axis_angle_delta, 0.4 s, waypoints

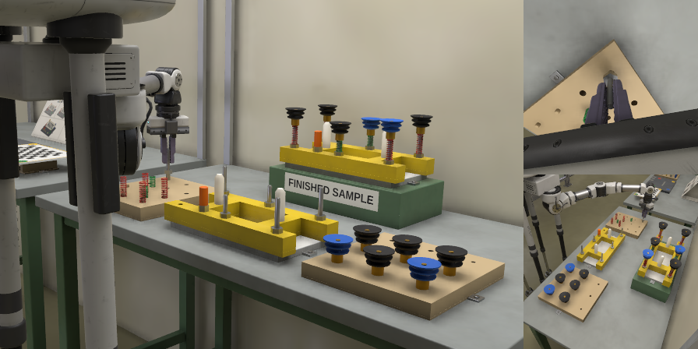R 744 471 61, 0 0 -100, 92 -39 0, 9. Base. Camera -397 -976 407, 71 67 -21, 69 -72 2

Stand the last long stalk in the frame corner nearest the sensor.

position: -3.0 -4.4 3.8; gripper: 0.0
base: 0.0 0.0 0.0
